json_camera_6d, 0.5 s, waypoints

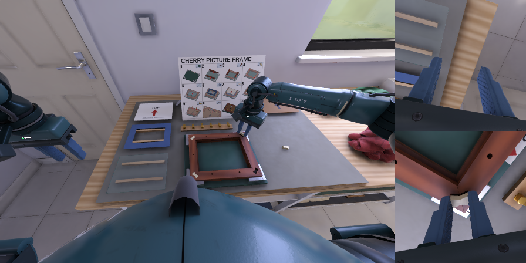R 201 1 579, 0 67 74, -76 -49 44, 21. L -352 66 364, 0 67 74, -99 8 -7, 46. Base. Head -4 48. Camera 1318, 0 -67 -74
{"right": {"position": [0.201, 0.001, 0.579], "rotation": [-0.655, 0.561, -0.507, -0.756, -0.486, 0.439], "gripper": 0.021}, "left": {"position": [-0.352, 0.066, 0.364], "rotation": [0.105, 0.735, -0.670, -0.995, 0.076, -0.072], "gripper": 0.046}, "base": [0.000, 0.000, 0.000], "head": [-0.068, 0.834]}

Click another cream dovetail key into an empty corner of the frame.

{"right": {"position": [0.201, 0.005, 0.584], "rotation": [-0.656, 0.560, -0.507, -0.755, -0.486, 0.440], "gripper": 0.000}, "left": {"position": [-0.352, 0.066, 0.364], "rotation": [0.105, 0.735, -0.670, -0.995, 0.076, -0.072], "gripper": 0.046}, "base": [0.000, 0.000, 0.000], "head": [-0.068, 0.834]}
